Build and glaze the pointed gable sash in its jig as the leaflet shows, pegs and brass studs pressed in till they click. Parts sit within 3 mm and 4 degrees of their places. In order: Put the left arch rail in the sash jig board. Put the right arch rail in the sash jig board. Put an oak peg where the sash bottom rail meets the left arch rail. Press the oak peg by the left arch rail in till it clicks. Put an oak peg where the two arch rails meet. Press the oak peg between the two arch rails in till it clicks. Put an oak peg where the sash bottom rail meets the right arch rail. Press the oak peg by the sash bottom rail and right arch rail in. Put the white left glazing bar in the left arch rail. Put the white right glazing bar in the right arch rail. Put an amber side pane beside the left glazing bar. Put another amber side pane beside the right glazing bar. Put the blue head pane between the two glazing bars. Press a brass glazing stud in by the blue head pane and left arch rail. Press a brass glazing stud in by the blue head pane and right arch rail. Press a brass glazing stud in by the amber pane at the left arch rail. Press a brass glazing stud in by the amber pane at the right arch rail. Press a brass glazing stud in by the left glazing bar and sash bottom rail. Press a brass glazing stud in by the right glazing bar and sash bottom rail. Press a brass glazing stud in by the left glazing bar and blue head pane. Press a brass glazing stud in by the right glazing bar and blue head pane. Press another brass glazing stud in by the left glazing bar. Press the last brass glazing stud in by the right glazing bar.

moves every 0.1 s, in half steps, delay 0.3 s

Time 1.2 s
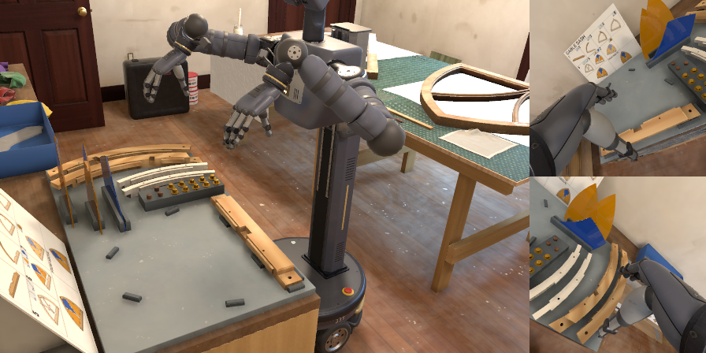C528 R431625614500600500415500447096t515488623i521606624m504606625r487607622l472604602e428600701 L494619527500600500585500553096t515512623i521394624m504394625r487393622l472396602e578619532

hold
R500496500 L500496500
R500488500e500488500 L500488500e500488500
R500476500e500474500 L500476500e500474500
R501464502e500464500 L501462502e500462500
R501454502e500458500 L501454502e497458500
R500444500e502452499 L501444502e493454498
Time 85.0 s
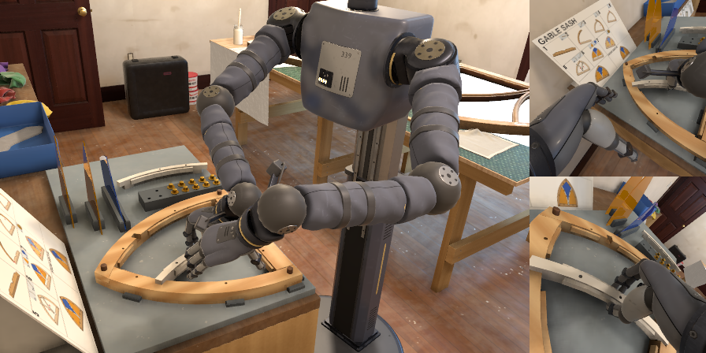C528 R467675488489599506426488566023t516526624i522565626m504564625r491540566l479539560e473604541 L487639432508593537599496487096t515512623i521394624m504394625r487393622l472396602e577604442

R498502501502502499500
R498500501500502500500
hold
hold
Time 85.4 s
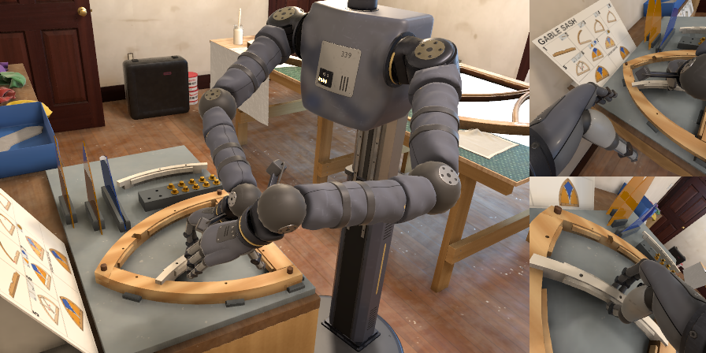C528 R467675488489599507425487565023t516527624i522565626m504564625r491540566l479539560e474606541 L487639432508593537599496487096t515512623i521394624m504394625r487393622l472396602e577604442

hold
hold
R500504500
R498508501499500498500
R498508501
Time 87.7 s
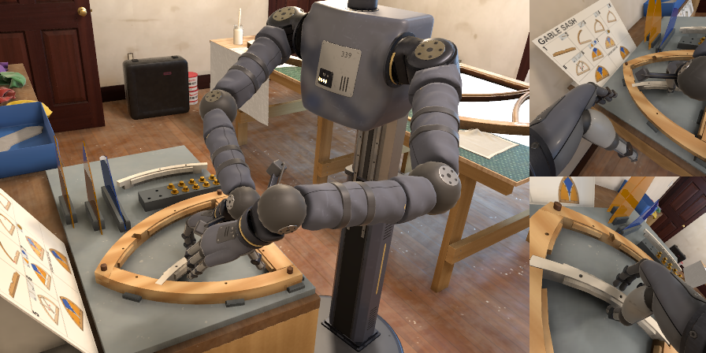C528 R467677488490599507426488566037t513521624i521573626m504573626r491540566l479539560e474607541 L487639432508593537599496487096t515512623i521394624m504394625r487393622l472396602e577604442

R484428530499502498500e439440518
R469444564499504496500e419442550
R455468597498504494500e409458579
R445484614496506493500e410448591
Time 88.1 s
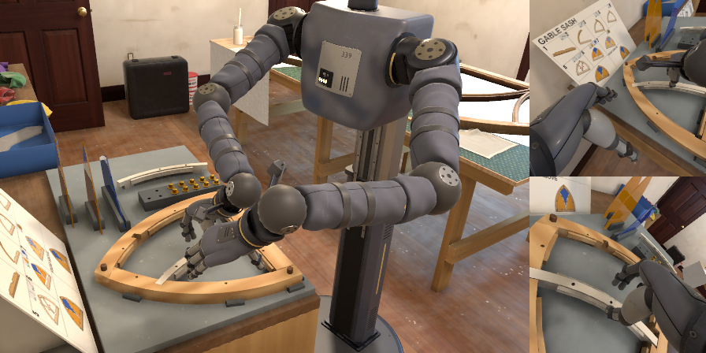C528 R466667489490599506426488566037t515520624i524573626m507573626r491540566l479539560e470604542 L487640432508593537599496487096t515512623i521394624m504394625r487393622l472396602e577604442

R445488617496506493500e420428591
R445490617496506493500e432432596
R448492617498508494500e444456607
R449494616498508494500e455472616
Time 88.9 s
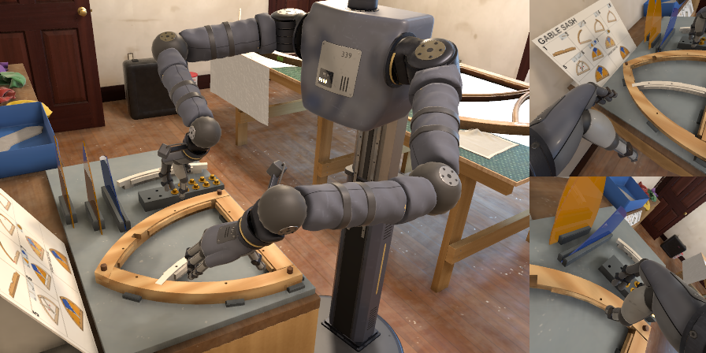C528 R446659533498600501431498572037t515520624i524573626m507573626r491540566l479539560e440581579 L487640432508593537599496487096t515512623i521394624m504394625r487393622l472396602e577604442

R461514616500516500500e507500615
R463518617502518499500
R463518617502518499500
R466516607500516500500
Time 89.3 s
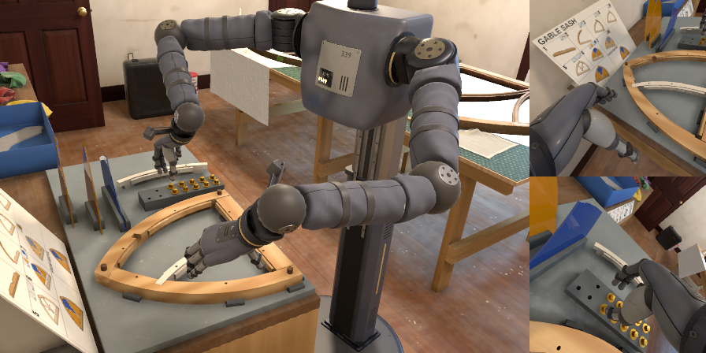C528 R436661559499600500439500579037t515520624i524573626m507573626r491540566l479539560e437579605 L487639432508593537599496487096t515512623i521394624m504394625r487393622l472396602e577604442

R469514593500514500500
R480510568501510502500
R486506544501506502500
R493504519
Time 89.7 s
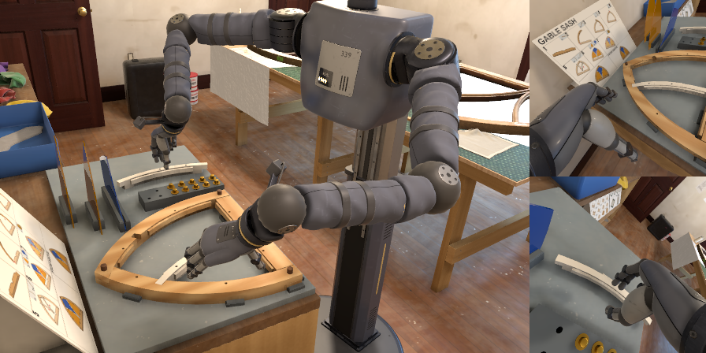C528 R429664582500600499449501586037t515520624i524573626m507573626r491540566l479539560e441578628 L487639432508593537599496487096t515512623i521394624m504394625r487393622l472396602e577604442

hold
R500500500
hold
R500500500
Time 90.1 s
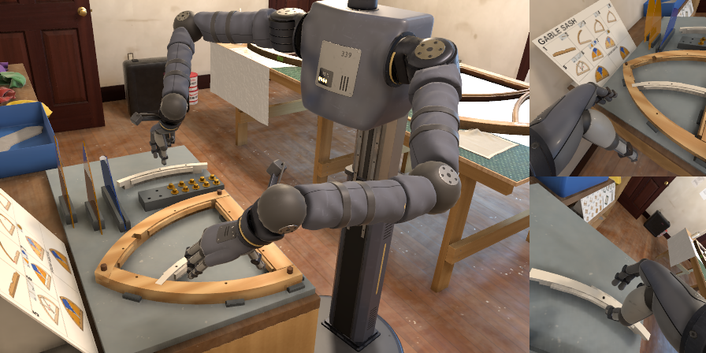C528 R426666591500600500452500588037t515520624i524573626m507573626r491540566l479539560e445578637 L487639432508593537599496487096t515512623i521394624m504394625r487393622l472396602e577604442

R500512500
R500526500
R500538500e493508482
R500540500e491506481
R500534500
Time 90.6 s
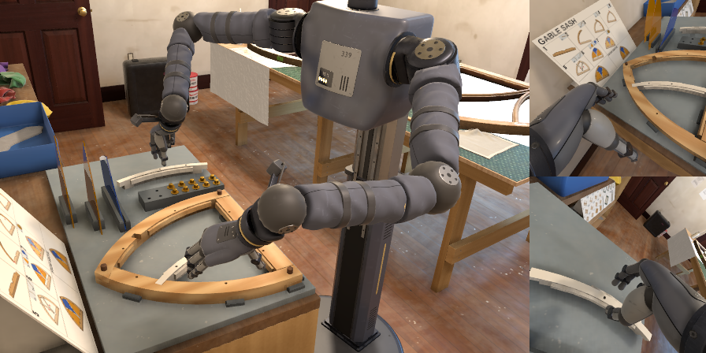C528 R426668591500600500452500588037t515520624i524573626m507573626r491540566l479539560e445578636 L487639432508593537599496487096t515512623i521394624m504394625r487393622l472396602e577604442

R500528500
R503516500
hold
hold
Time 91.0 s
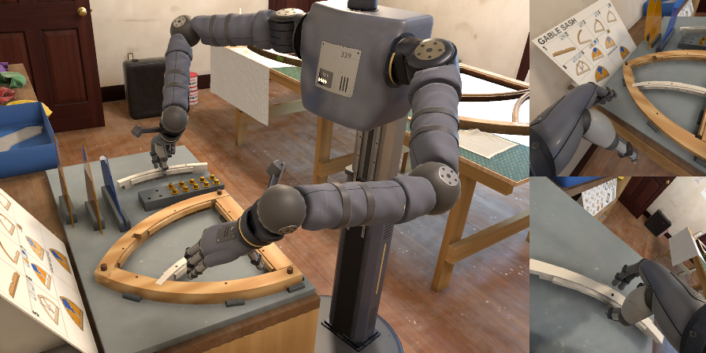C528 R426675591500600500452500588037t515520624i524573626m507573626r491540566l479539560e443580632 L487640432508593537599496487096t515512623i521394624m504394625r487393622l472396602e577604442

hold
Rt501508500i497492500m497492500
hold
hold
Rt500504500
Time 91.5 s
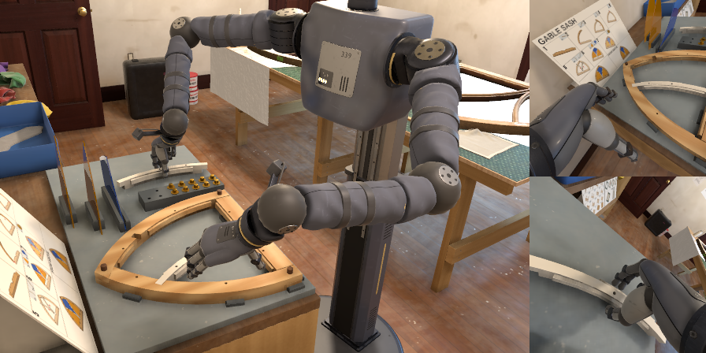C528 R426677591500600500452500588037t515520624i524573626m507573626r491540566l479539560e443581632 L487639432508593537599496487096t515512623i521394624m504394625r487393622l472396602e577604442

R500500500t500506500i500497499m500496499
Rt500509499i500495498m501495498
Rt501511499i500494498m501493497
Rt501513497m501492496
Rt501514496i499493498
Rt501515495m500492496
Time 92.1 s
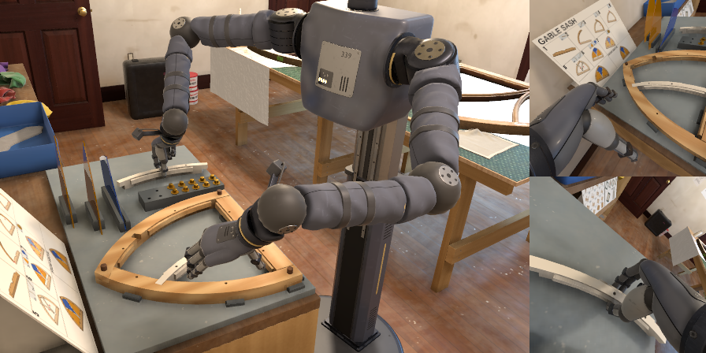C528 R426677591500600500452500588024t516526625i521566626m504566626r491540566l479539560e443581632 L487639432508593537599496487096t515512623i521394624m504394625r487393622l472396602e577604442

hold
hold
R500480500
R499458498
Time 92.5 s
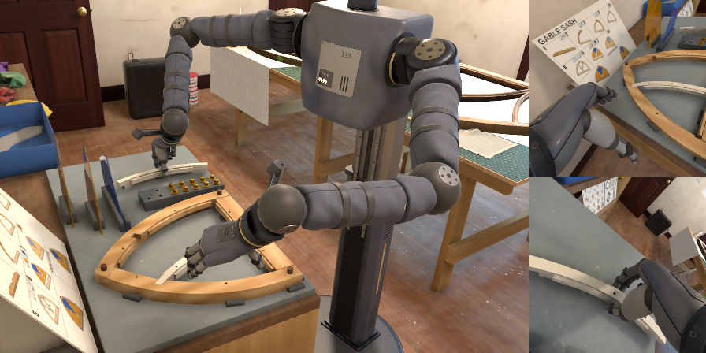C528 R426677591500600500452500588023t516527625i521565625m504565625r491540566l479539560e443581632 L487639432508593537599496487096t515512623i521394624m504394625r487393622l472396602e577604442

R495432497500490500500
R490418495500476500500
R484424488500458500500
R482444476500444500500
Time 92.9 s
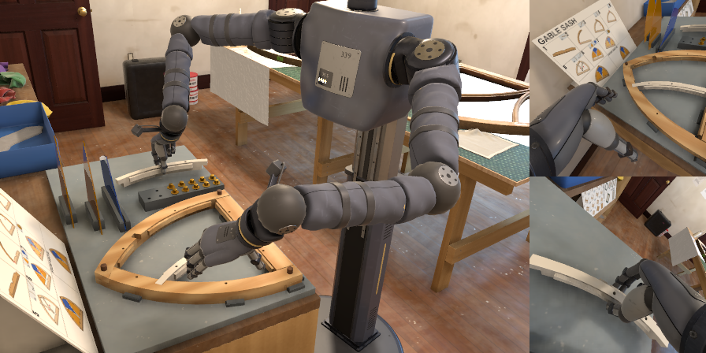C528 R426674591500600500452500588023t516527625i521565625m504565624r491540566l479539560e443580633 L487640432508593537599496487096t515512623i521394624m504394625r487393622l472396602e577604442

R492464454500436500500
R505478435500436500500e495490491
R516488420500436500500e486490475
R520494414498436501500
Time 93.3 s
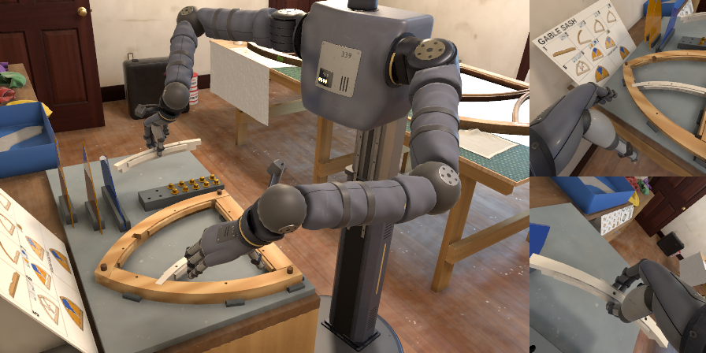C528 R423658588500600500429500571023t516527625i520565625m504565624r491540566l479539560e447575642 L487639432508593537599496487096t515512623i521394624m504394625r487393622l472396602e577604442

R523496411498436501500
R523496411500436500500
R522496412500436500500
R520496414499436498500e487492469
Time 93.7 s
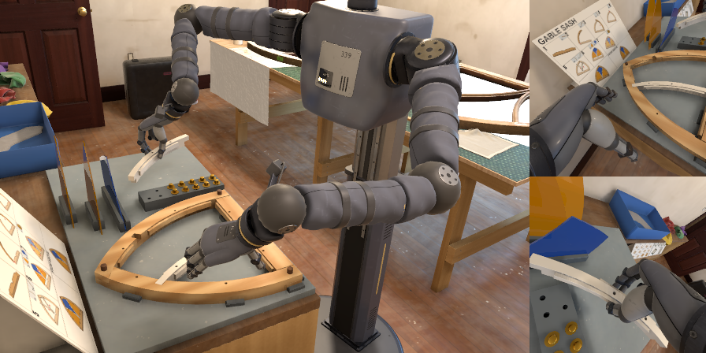C528 R425655572500600500405500530023t516527625i520565625m504565624r491540566l479539560e445573638 L487639432508593537599496487096t515512623i521394624m504394625r487393622l472396602e577604442

R522496415499438498500e487490466
R523496417498438501500e487488466
R527496421498440501500
R528498425499442498500
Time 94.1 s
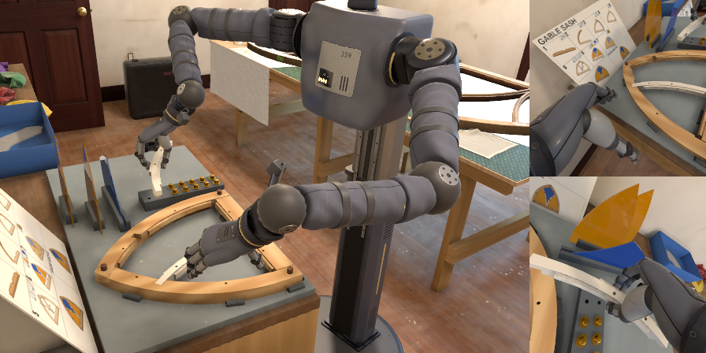C528 R430654553500600501402500483023t516527625i520565625m504565624r491540566l479539560e442573630 L487639432508593537599496487096t515512623i521394624m504394625r487393622l472396602e577604442

R530502431499444498500
R534504436497446500500
R537504442499448498500e490492461
R538506446500448500500e492486457 Le500500500
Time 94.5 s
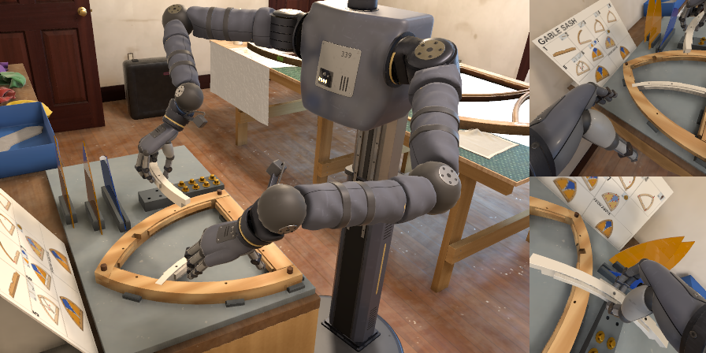C528 R435653536500600501419500442023t516527625i520565625m504565624r491540566l479539560e439571622 L487639432508593537599496487096t515512623i521394624m504394625r487393622l472396602e577604442

R538506446500450500500e493488453
R541508446499450498500e495488446
R542506448499450498500e497486444
R542506450500450500500e498496449
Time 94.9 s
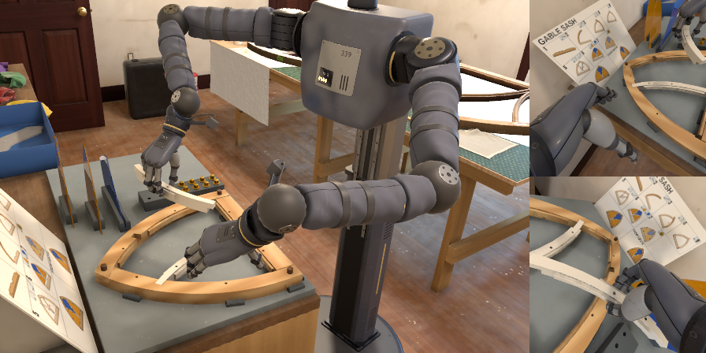C528 R442654524500600500444500417023t516527625i520565625m504565624r491540566l479539560e437569614 L487639432508593537599496487096t515512623i521394624m504394625r487393622l472396602e577604442

R542508450500450500500e499500448
R539510450499452498500e501504446
R534524457499458498500e504514444
R527538464498466501500e503522452
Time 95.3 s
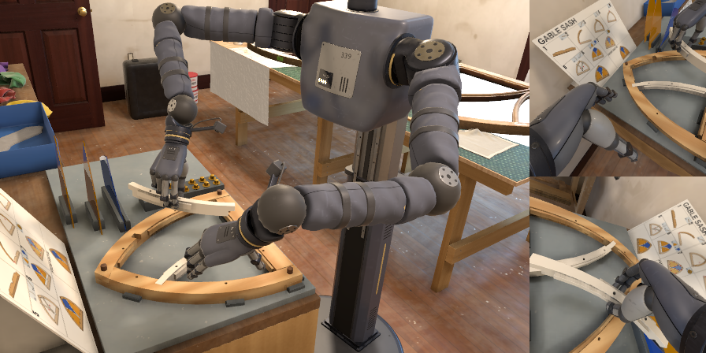C528 R450656513500600500478500402023t516527625i520565625m504565624r491540566l479539560e436567602 L487640432508593537599496487096t515512623i521394624m504394625r487393622l472396602e577604442

R516544481498480501500e503534473
R505536493e502532490
R501522502e502522496
R501506502500500500500e500504500
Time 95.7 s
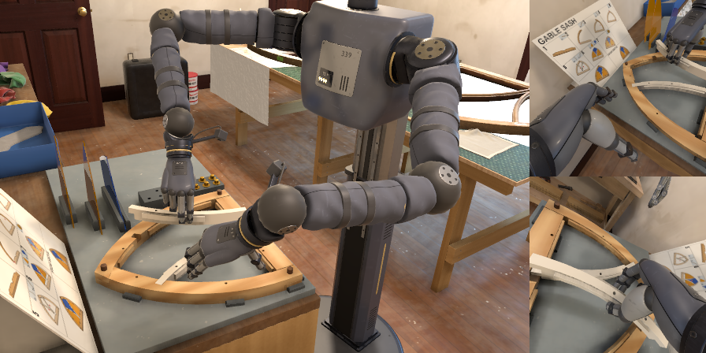C528 R458660503500600500511500401023t516527625i520565625m504565624r491540566l479539560e437570590 L487640432508593537599496487096t515512623i521394624m504394625r487393622l472396602e577604442

hold
hold
hold
hold
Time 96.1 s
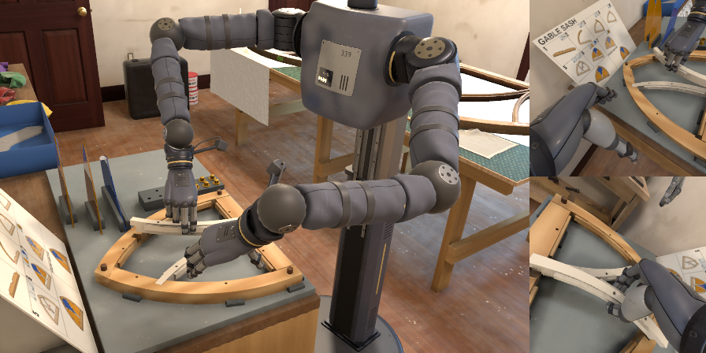C528 R459667501500600500517500401023t516527625i520565625m504565624r491540566l479539560e437574589 L487639432508593537599496487096t515512623i521394624m504394625r487393622l472396602e577604442

R498500501502498499500e500498497
R500500500502494496500e500498497
R502500499502494496500
R502500499503494497500e500504500
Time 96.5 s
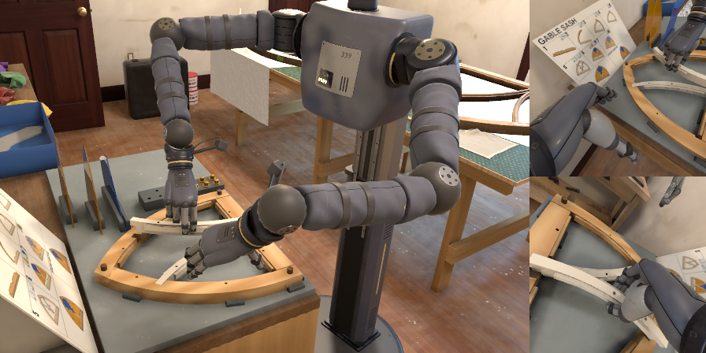C528 R460667501500600500517500401023t516527625i520565625m504565624r491540566l479539560e437574589 L487640432508593537599496487096t515512623i521394624m504394625r487393622l472396602e577604442

Re500504503
hold
hold
hold
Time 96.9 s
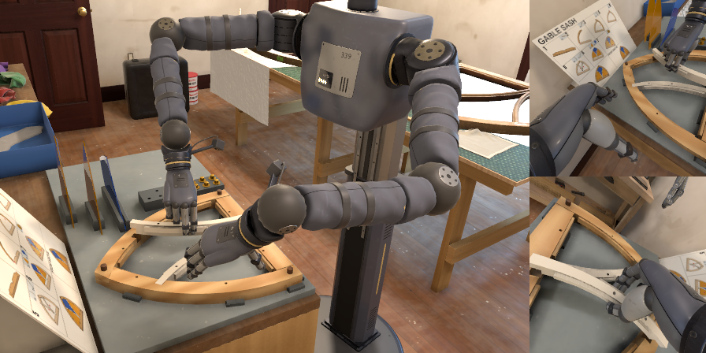C528 R460667501502600501521501402023t516527625i520565625m504565624r491540566l479539560e437574588 L487640432508593537599496487096t515512623i521394624m504394625r487393622l472396602e577604442

R502510499500498500500
R503520497
R503522497501498502500
R502520499500500503500
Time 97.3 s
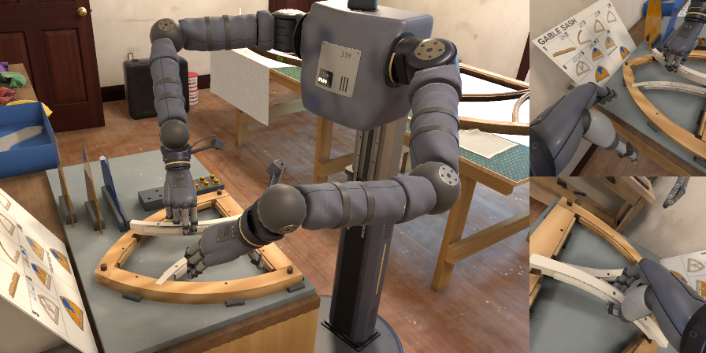C528 R460667501502600502522501402023t516527625i520565625m504565624r491540566l479539560e437575588 L487639432508593537599496487096t515512623i521394624m504394625r487393622l472396602e577604442

R500516500
R501514502t498503500i501499501m500500502
R500516503t497505500
R500518503t497506500i502497501m500499502
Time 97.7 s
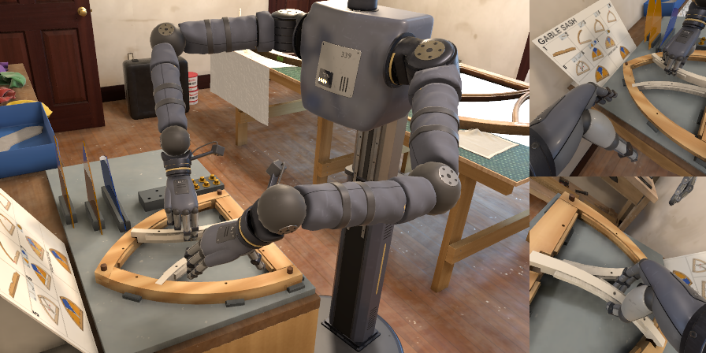C528 R460671500502600502523502403023t516527625i520565625m504565624r491540566l479539560e438577586 L487640432508593537599496487096t515512623i521394624m504394625r487393622l472396602e577604442

R498512501t499508499i501494499m500496500
R497504503500502497500t499510498i500492498m501494498
R498504504500504497500t500511496i498495498m501493496
R497504505500504500500
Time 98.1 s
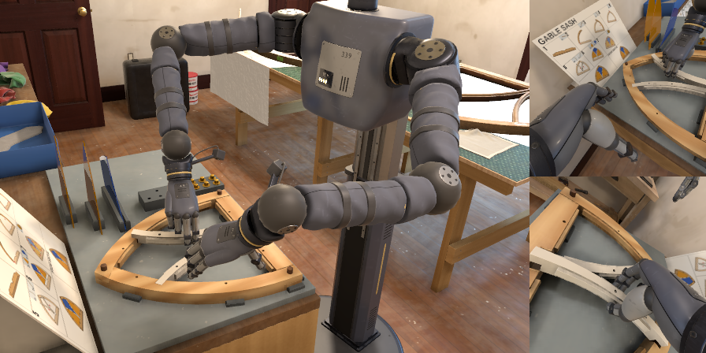C528 R460674501501600502523502403025t514527625i522567627m504567627r491540566l479539560e438579586 L487640432508593537599496487096t515512623i521394624m504394625r487393622l472396602e577604442

R498502504500504500500t499503499i498498499m499499498
Rt499504499i499496498m499497498
R498500501500498497500t500505499i499495498m499496497
R499502498t500507499i500493498m500493497
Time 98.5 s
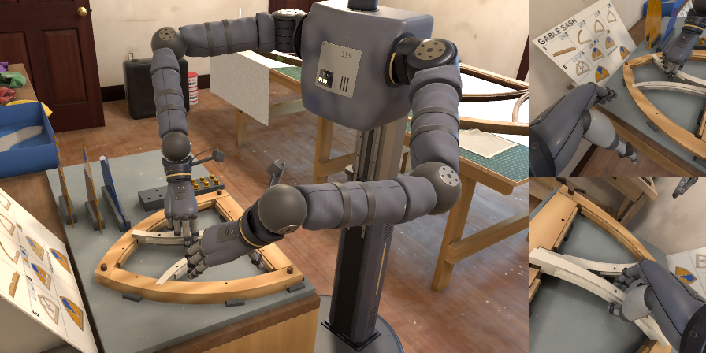C528 R460675501503600502521502402024t514527625i522566626m504566626r491540566l479539560e438580586 L487639432508593537599496487096t515512623i521394624m504394625r487393622l472396602e577604442

R500502497500498500500t501508498i500491497m500492497
Rt501510498i501490498m501491498
R500498500
hold
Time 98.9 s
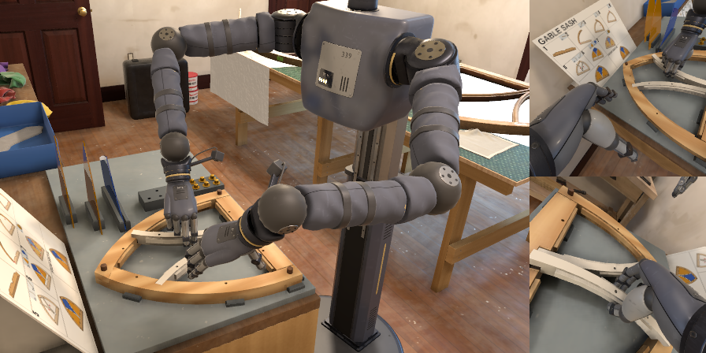C528 R460675501504600502521501402024t514527625i520567625m503566625r491540566l479539560e438580586 L487639432508593537599496487096t515512623i521394624m504394625r487393622l472396602e577604442

hold
hold
R501506502494500500500e501520513
R501512502489500499500e501534523
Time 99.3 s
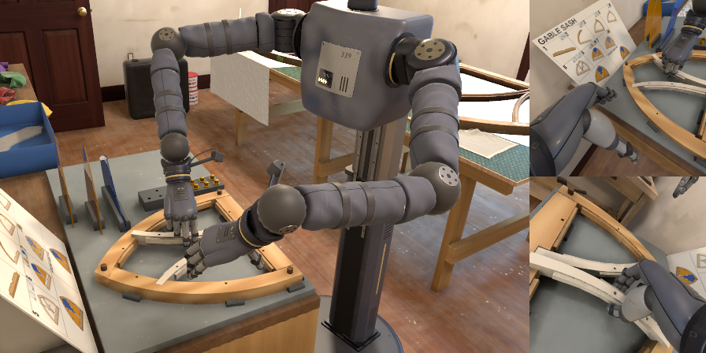C528 R460675501503600502521501402023t514525625i522563625m504563625r491540566l479539560e438580586 L487640432508593537599496487096t515512623i521394624m504394625r487393622l472396602e577604442

R500514503t500506499i499502501m500502501e501528520
R501510502t501510498i498504501m500504502e501516510
Rt501513496i497504500m500505501e501510504
Rt502515495
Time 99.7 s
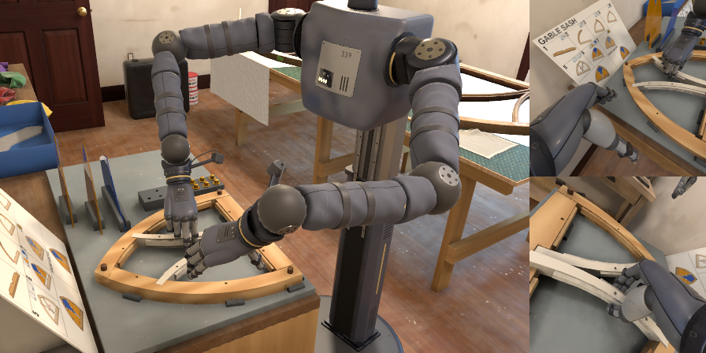C528 R460677501504600498521498402023t514525625i522563625m504563625r491540566l479539560e438583588 L487639432508593537599496487096t515512623i521394624m504394625r487393622l472396602e577604442

Rt502515495i500498498m500499498
R500498497t502514496i502493498m500494498
hold
Rt499493500i499503500m500504500
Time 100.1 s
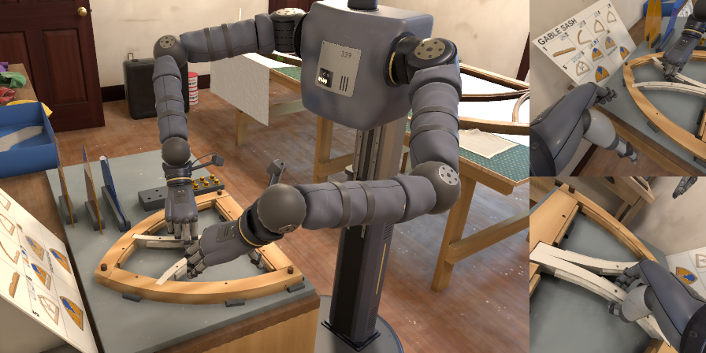C528 R460678501504600497521497402025t514529624i519568626m504568626r491540566l479539560e438586590 L487639432508593537599496487096t515512623i521394624m504394625r487393622l472396602e577604442

Rt497488499i497507500m500507500
Rt497484499i496510500m500510500
Rt498489499i499505500m500504500
Rt500499501i502499500m500499500
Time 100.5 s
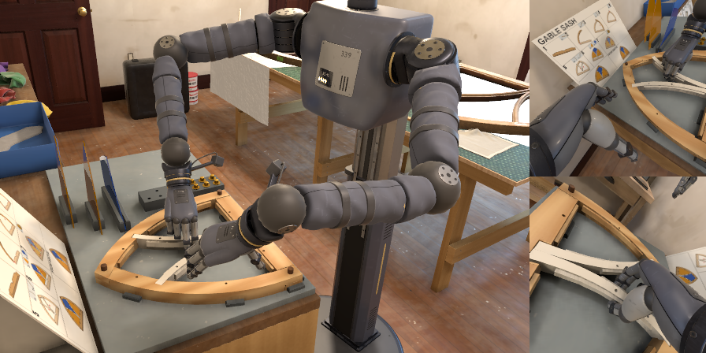C528 R460678501504600497521497402023t515530624i521568625m504568626r491540566l479539560e438586590 L487639432508593537599496487096t515512623i521394624m504394625r487393622l472396602e577604442

Rt501505501i503496500m500496500
Rt501506501
Ri501498500
hold
